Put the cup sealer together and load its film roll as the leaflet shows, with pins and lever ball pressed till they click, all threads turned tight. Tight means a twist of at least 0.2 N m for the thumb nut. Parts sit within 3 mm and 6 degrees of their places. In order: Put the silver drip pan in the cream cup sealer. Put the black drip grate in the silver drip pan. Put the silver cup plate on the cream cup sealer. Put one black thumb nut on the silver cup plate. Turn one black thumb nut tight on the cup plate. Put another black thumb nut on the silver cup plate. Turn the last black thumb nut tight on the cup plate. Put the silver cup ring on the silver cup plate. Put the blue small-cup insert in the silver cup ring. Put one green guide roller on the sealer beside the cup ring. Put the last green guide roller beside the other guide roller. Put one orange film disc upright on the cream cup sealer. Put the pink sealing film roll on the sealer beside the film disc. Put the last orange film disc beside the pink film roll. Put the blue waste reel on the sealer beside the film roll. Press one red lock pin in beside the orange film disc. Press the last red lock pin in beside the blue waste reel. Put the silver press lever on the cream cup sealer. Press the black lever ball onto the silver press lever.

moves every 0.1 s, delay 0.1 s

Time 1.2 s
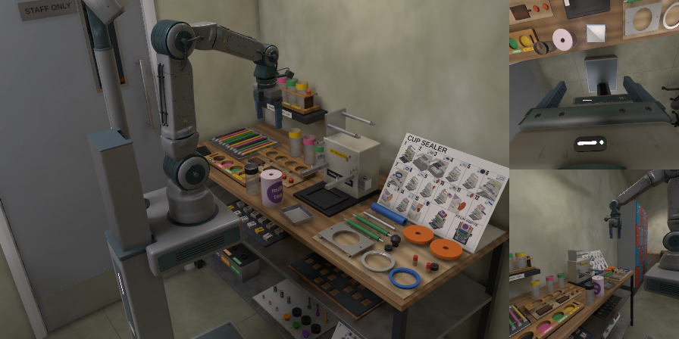C527 R501648640501600500552500415110e440561583

hold
B500500502
B498500509
B496500519
B495500530
B493500538
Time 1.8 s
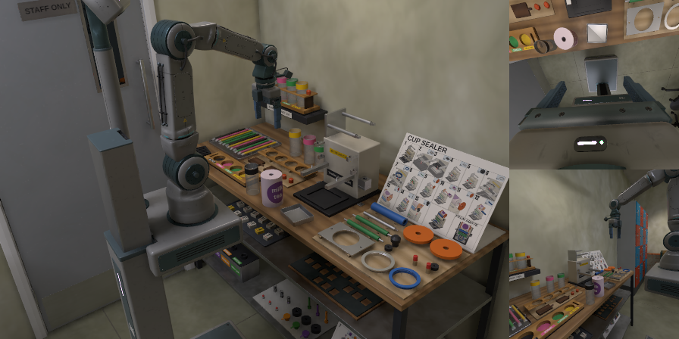C527 R499648641500600500554500416110e439561583

R500500501 B492500546
B490499554
B489499562
R499500500 B487499567
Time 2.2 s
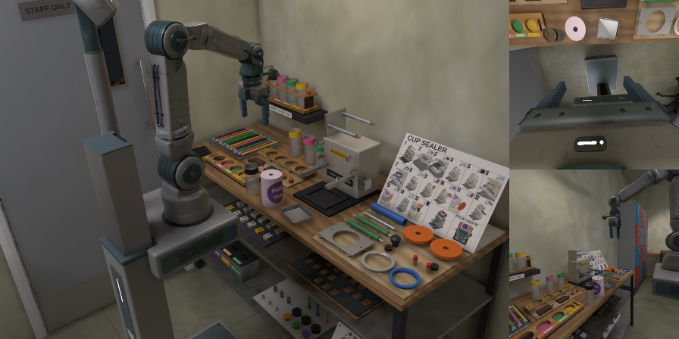C527 R487648649500600500564500424110e435561583

B486499572
B486499577
B485499581
B485499584
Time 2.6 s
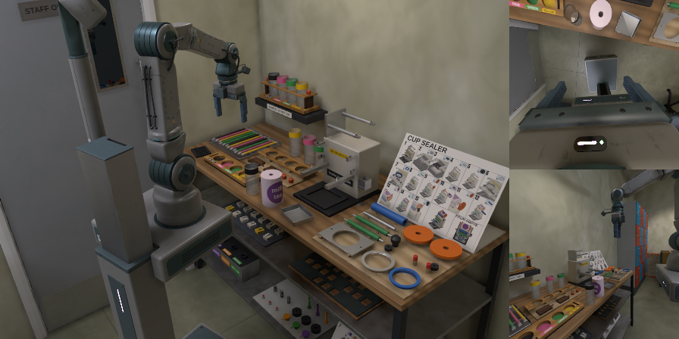C527 R465648656500600500579500438110e428561582

R500500500 B484499586
B484498587
B484498586
B485499583
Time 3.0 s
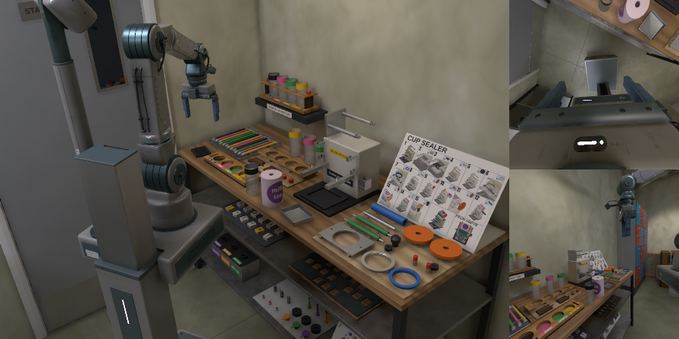C527 R438648660500600500591500459110e420561579

B485499580
B486499577
B486499573
B488499566
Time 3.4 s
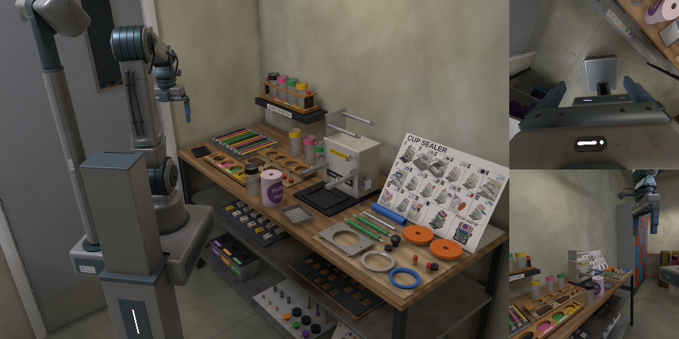C527 R411648657500600501598500482110e413561574

R501500500 B489499560
B490499553
B491499545
B493499536
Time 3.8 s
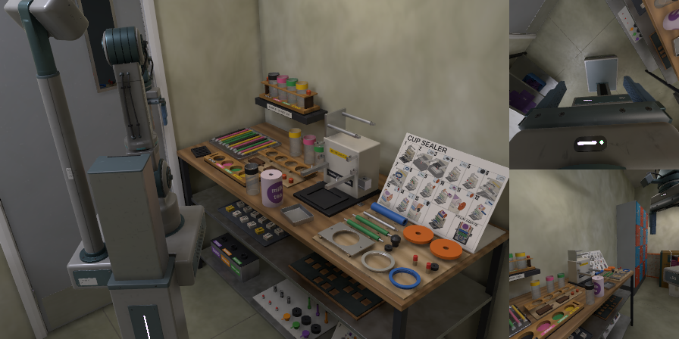C527 R392648650500600501600500500110e409561569

B495499527
R501500501 B497499518
B499499509
B504499502
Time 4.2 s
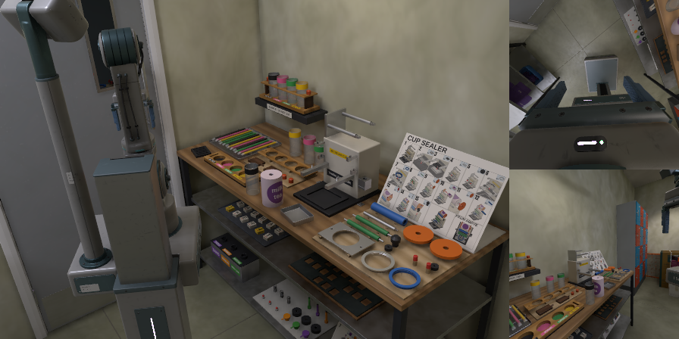C527 R384648646500600501600500509110e408561566

R501500501 B514499500
B528499500
B541500503
B552500505
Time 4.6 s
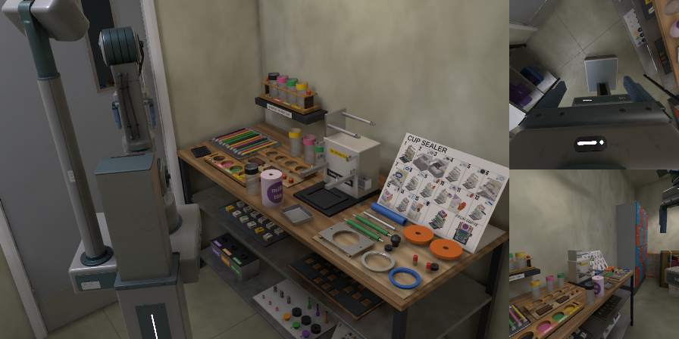C527 R384648651500600501600500508110e407561571

B560500504
B564500502
B566500502
B564500502
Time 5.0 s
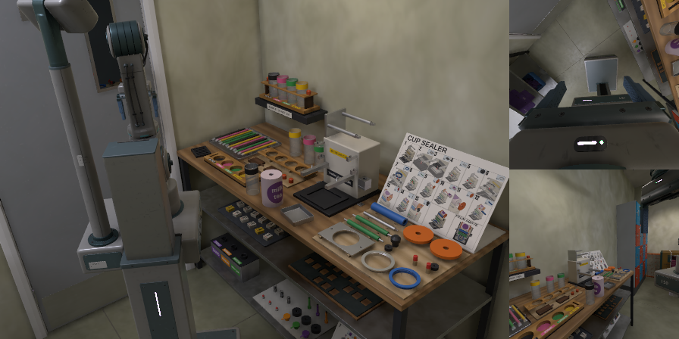C527 R382648675500600501600500508110e405561595

B560500502
B553500502
B543501502
B531501502
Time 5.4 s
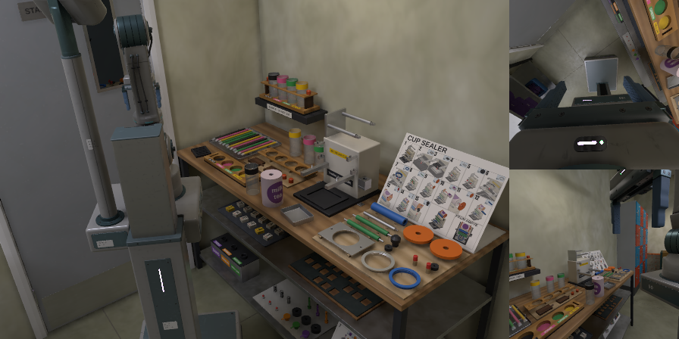C527 R380648701500600500600500508110e403561621

B517501501
B506501496
B500500485
B500500468
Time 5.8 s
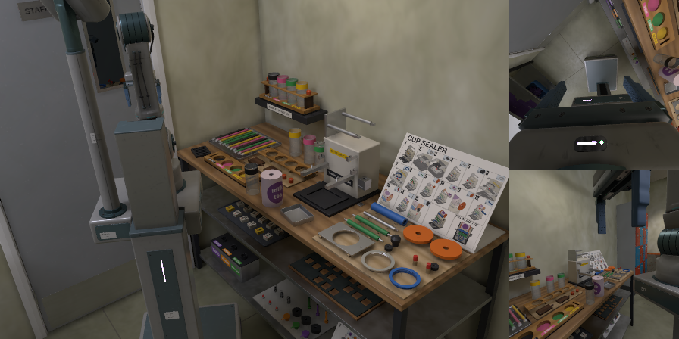C527 R379648710500600500600500509110e403561629

B502500450
R501501501 B503500437
B503500429
R501500499 B503500426
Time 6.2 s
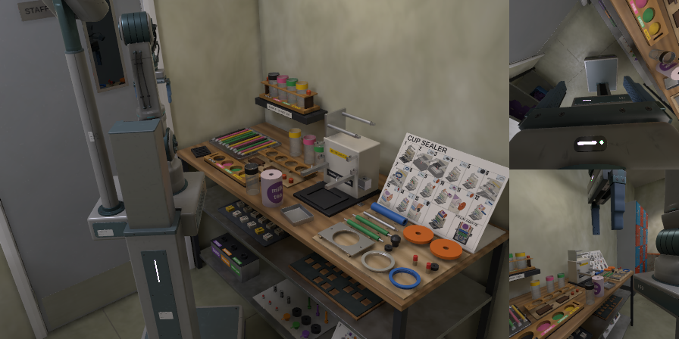C527 R391648712500600501600500497110e405561630

B503500427
B503500431
B502500439
B502500451
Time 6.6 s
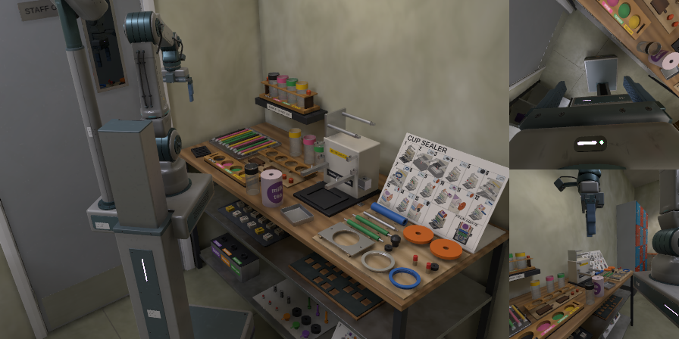C527 R413648714500600501597500476110e409561631

B501500467
B501500484
R499500500
hold
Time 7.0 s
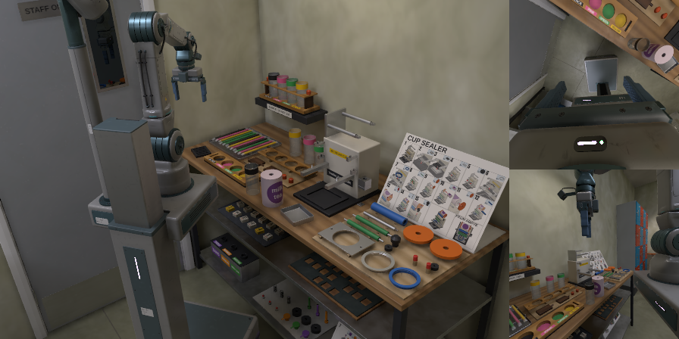C527 R425648713500600501594500466110e412561631

hold
hold
hold
R505505496
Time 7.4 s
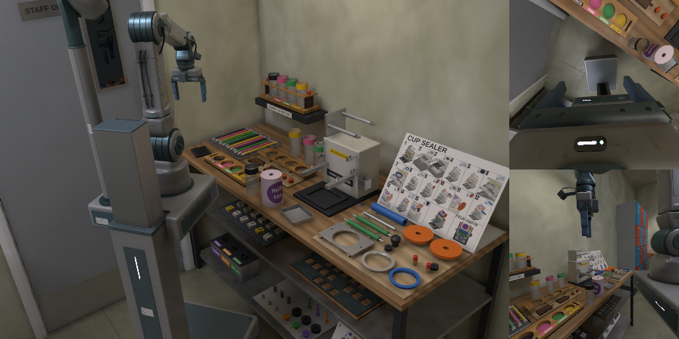C527 R424648713500600501594500466110e412561631

R511510492500499500500
R521518486500496500500
R530526480500494500500
R537533474500492500500
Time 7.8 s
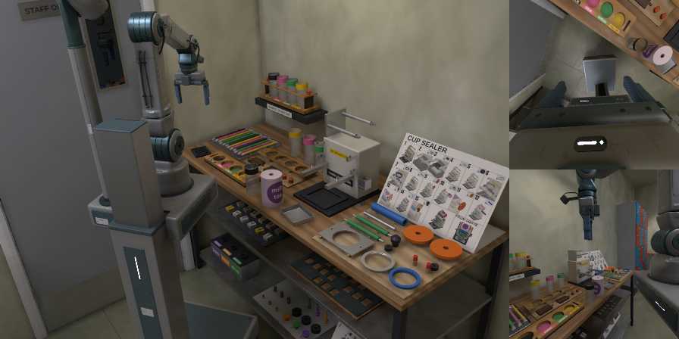C527 R429653711500600501595500468110e412561630

R541536472500490500500
R542537471500489500500
R542537471500490500496
R542537470500490500500
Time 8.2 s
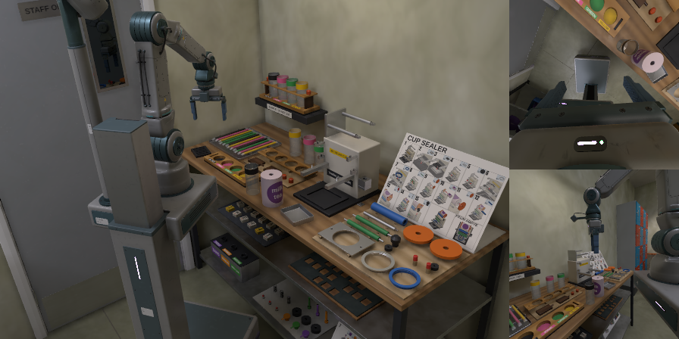C527 R445667700500600501598500482110e414562632

R542538470500490499500
R543538470500489499500
R543538471500489499500
R543538471500490500500
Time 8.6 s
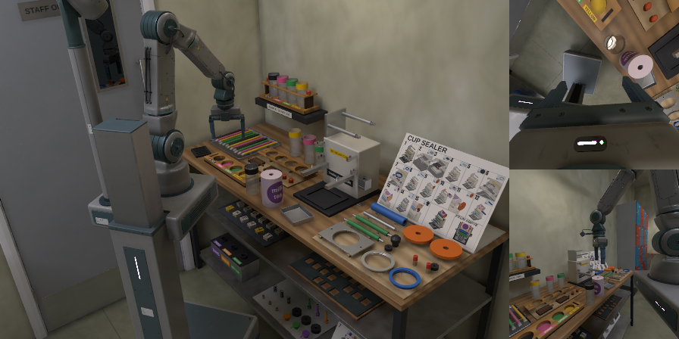C527 R463683687500600501600500496106e422563640

R542538471500490500500
R542538471500489499500
R542537470500489499500
R542538471499490499500
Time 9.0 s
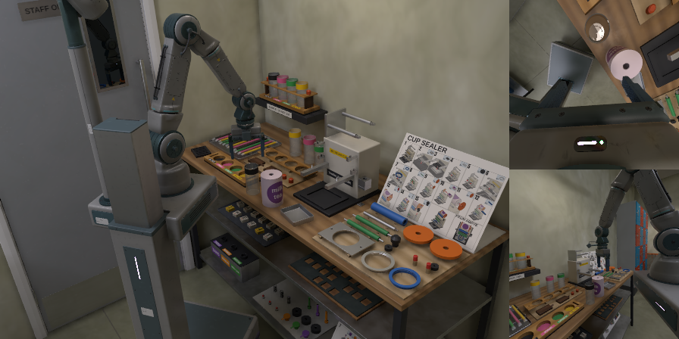C527 R481699676499600501599500511106e438568650

R542539471499490500500
R541539472500489500500
R541539472501489500500
R541541472500489499500
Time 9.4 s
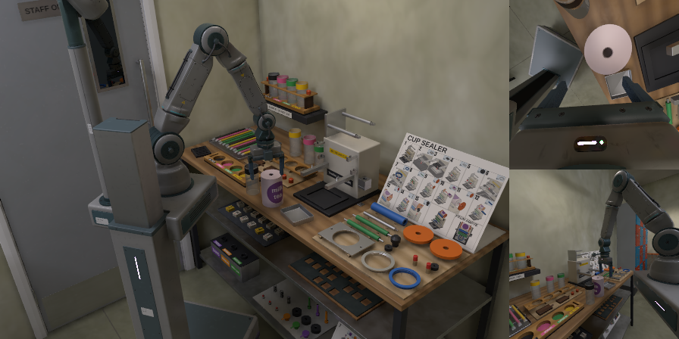C527 R499716664499600500597501526106e461579651

R539541473500490499500
R536538476500491499500
R531533479500492500500
R523524485500495500500
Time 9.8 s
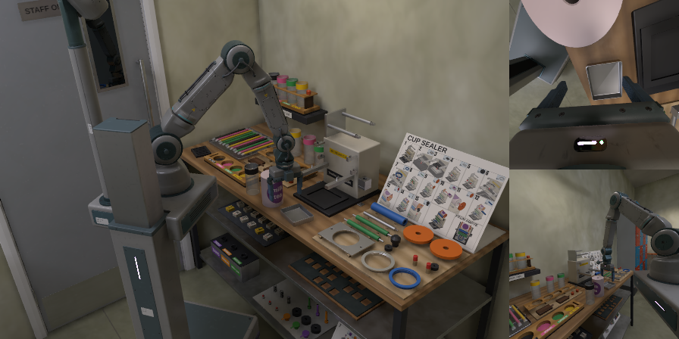C527 R515732653500600500592500540106e480594645

R515515490500497499500
R507506495
hold
hold
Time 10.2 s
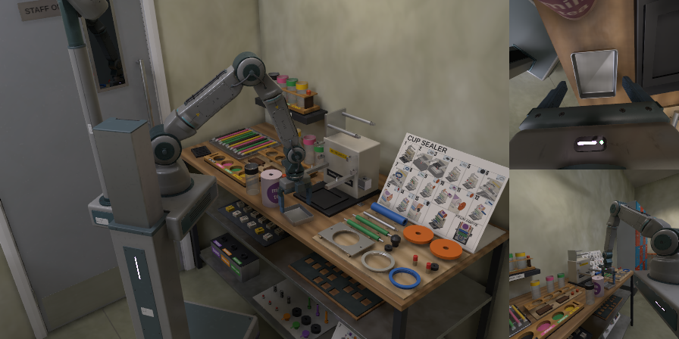C527 R523740648500600500589500545106e487601641

R500500500
hold
R501504501
R502509502
R502515502
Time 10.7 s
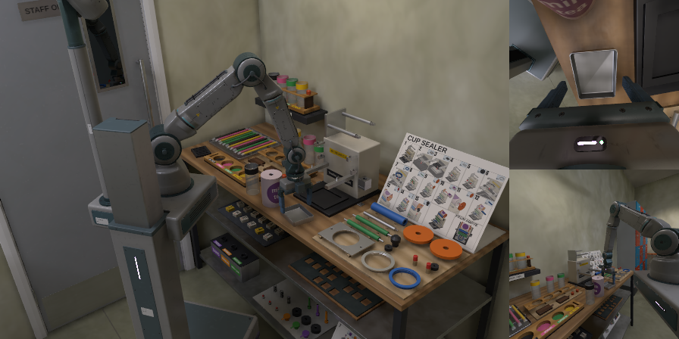C527 R523741648500600500589500545106e488601641

R501518501
R501516500
R500512500
R500507500
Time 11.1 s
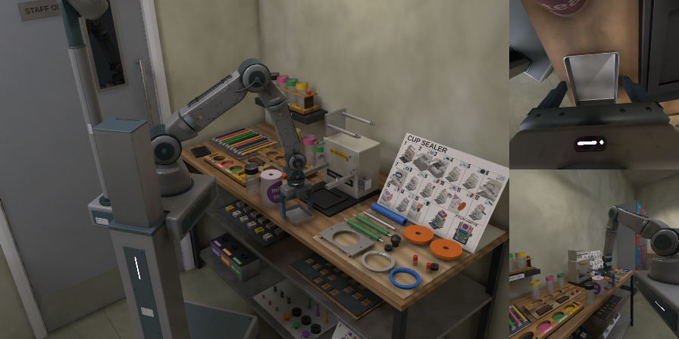C527 R524747649500600500589500545106e491607642

hold
hold
R500499500500500500472
hold
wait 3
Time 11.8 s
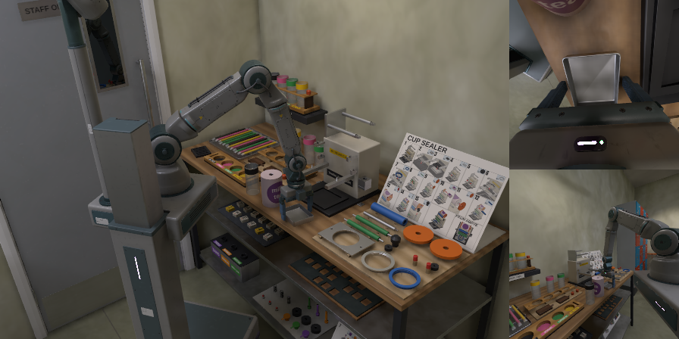C527 R523749649500600500589500545106e492608642

hold
hold
hold
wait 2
R500492500
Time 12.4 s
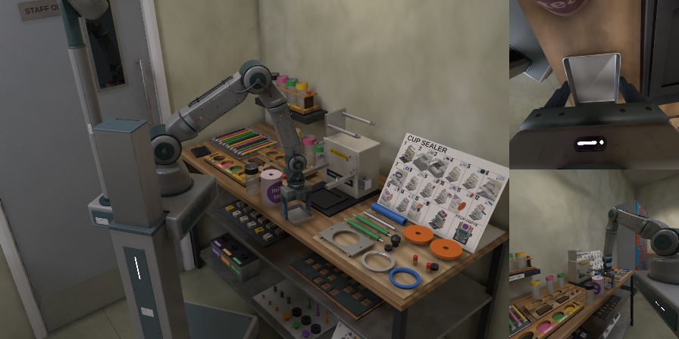C527 R523749649500600500589500545089e492608642

R500484501
R502473505500499500500
R504465511500498500500
R508454519500497500500
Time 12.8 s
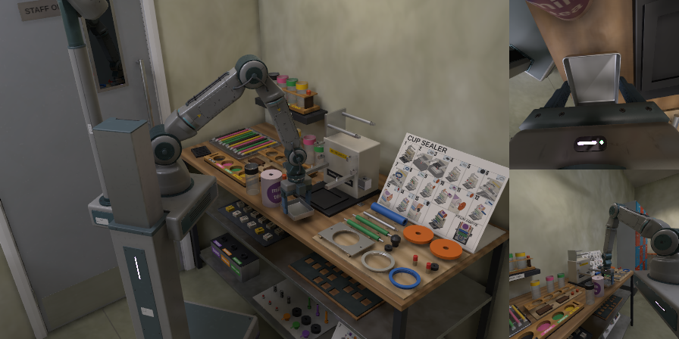C527 R524741650500600500589500546089e489604642

R513447524500496501500
R521446528500495501500e478478510
R530453531500494500500
R540464534500494500500
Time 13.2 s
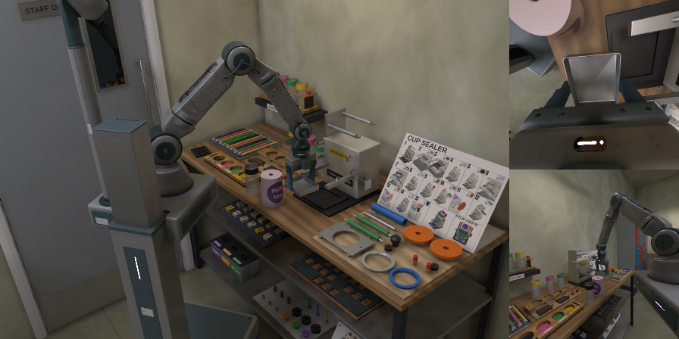C527 R531719660500600500586500551089e479593645

R546475534500495500500
R543485530500496500500
R535491524500497499500
R522497516
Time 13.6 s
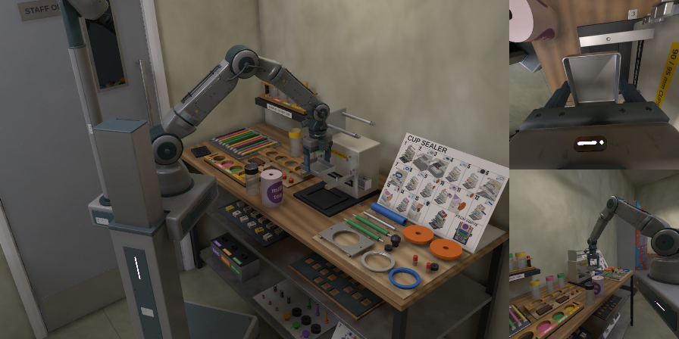C527 R548710674499600499582501557089e482597650

R512502508
R505504503500499500500
hold
hold
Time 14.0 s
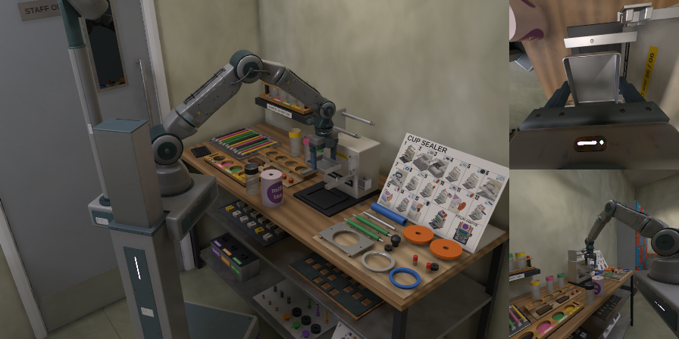C527 R553710677500600499581501558089e485602652

hold
R500505500
R501513500501500500500
R501524501
R501533500
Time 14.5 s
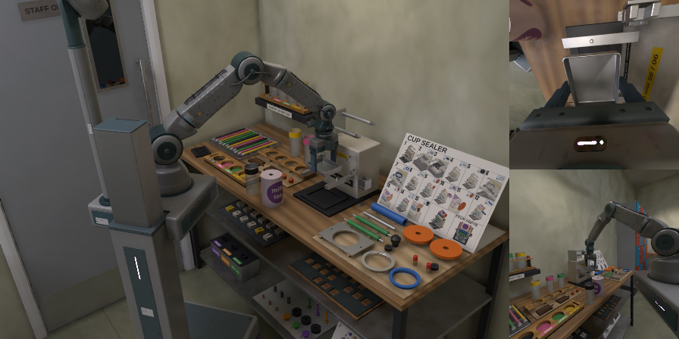C527 R553714677500600500581500558089e486603652

R500539500
R500542500
R500540500
R500537500
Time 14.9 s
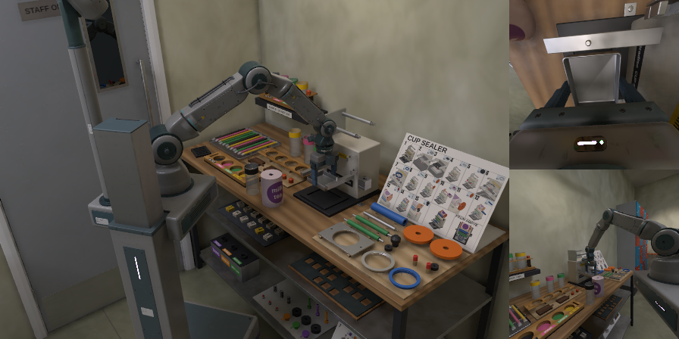C527 R553730677499600500581500558089e491612653

R500527500
R499518500
R500508500
hold
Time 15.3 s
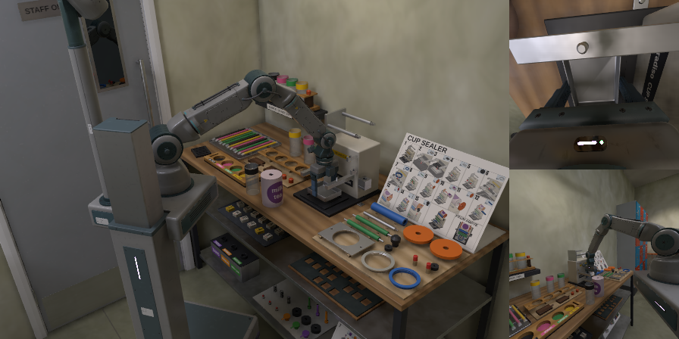C527 R553741677500600500581500558089e495620655

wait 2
R499500500
R500502500
R500504500
R500505500
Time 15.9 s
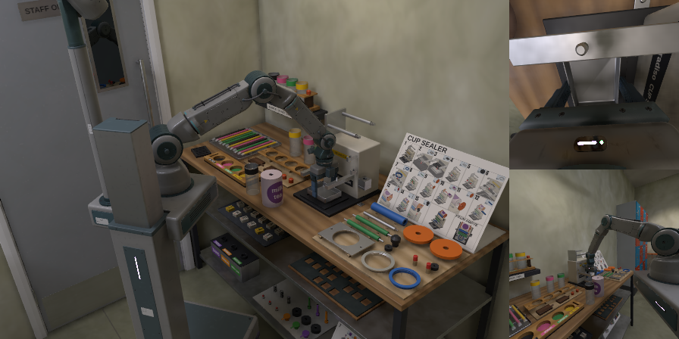C527 R553742677500600500581500558089e495621655

R500505500
R500504500
R500504500
R501504500
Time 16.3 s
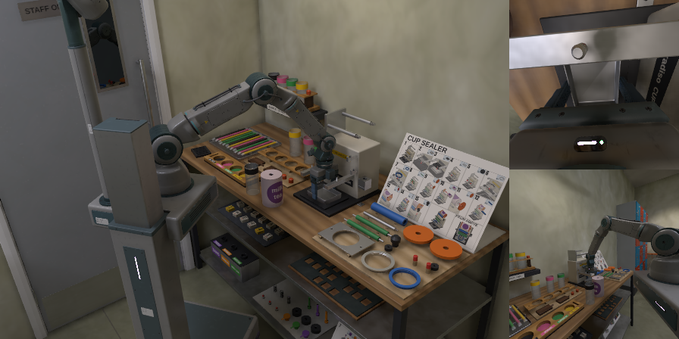C527 R553744677500600500581500558089e496623655

R500503500
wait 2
R500500500
hold
R500500500500501500513
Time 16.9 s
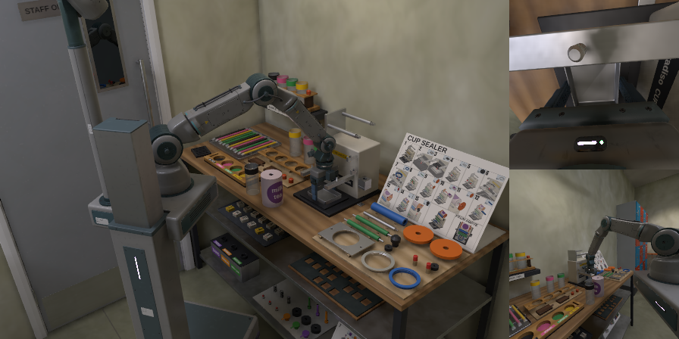C527 R553745677500600500581500558089e496623655

hold
hold
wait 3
R500493500
R499483500
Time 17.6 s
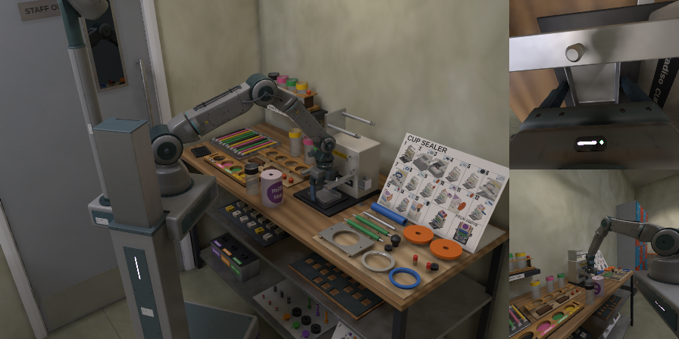C527 R553745677500600500582500558102e496623655

R496470501
R490460503500501500500
R480452507500502500500e475458504
R470449510500503500500
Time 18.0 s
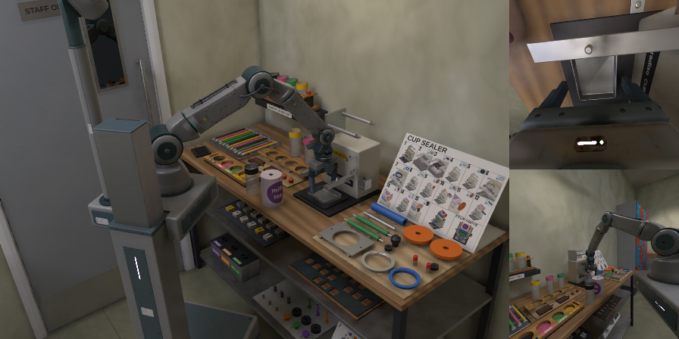C527 R551734678500600500582500557102e492615654

R463452514500503500500
R460459518500503500500
R457469524500503500500
R454477530499503501500
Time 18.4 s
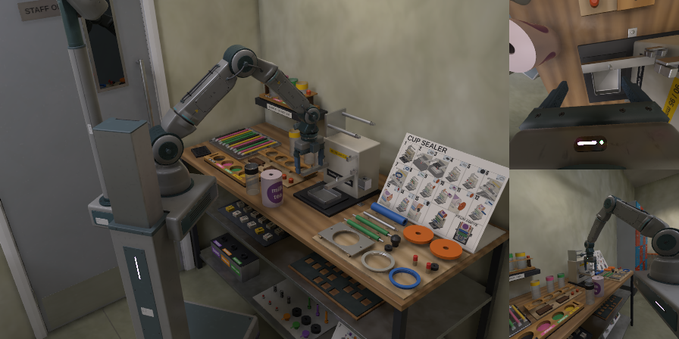C527 R537714683501600501584499554102e478596656

R453487536499502501500
R453496541
R454505543500501500500
R456509544500501500494
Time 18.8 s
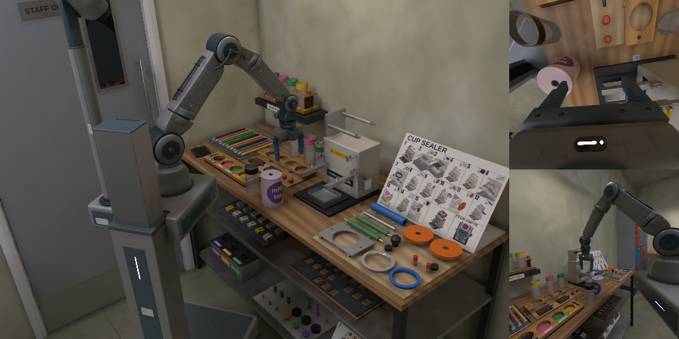C527 R517708697500600500586500551102e465588663

R457512545
R458513546500501500500
R458513547
R458512547500501500500
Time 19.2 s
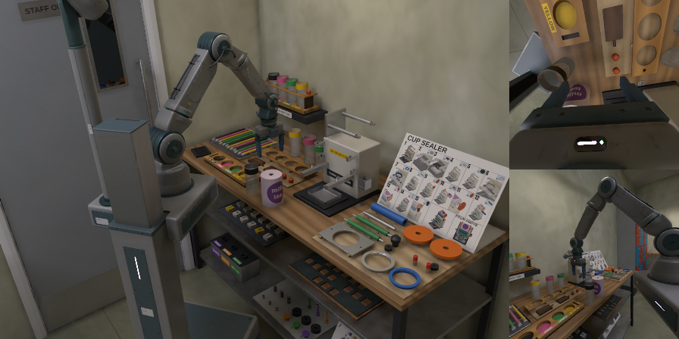C527 R499713716501600500587500550096e457589674

R459512546500502500500
R459513546e477513531
R459514546501502500500e477516531
R458516545e477518530
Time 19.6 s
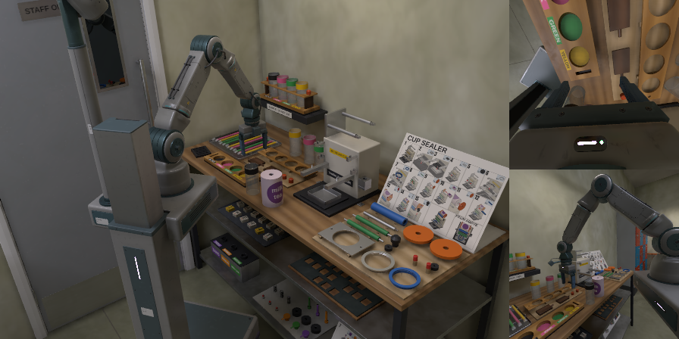C527 R481718735501600499588500548096e448594687

R458516544500502500500
R458515545
R457515545501502500500
R457514545501502500500
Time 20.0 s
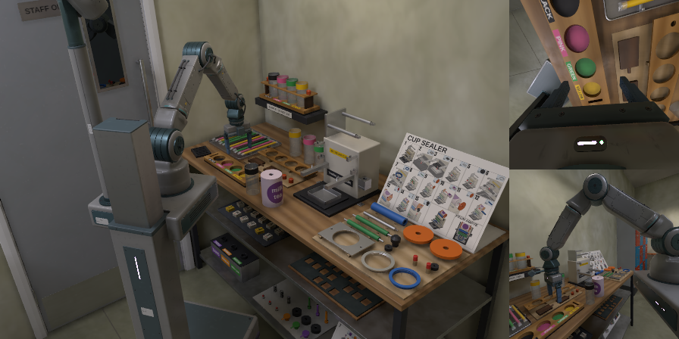C527 R463725754500600499589500546096e438602699

R458514544500502500500
R458514545500502500500
R458516545
R458517545501502500500
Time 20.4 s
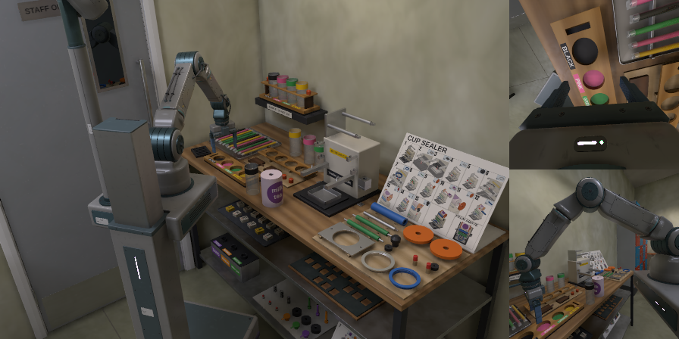C527 R445731772500600499590500543096e428613709

R458518544501502500500
R459517544501502500500
R462516540
R466514535500501500500
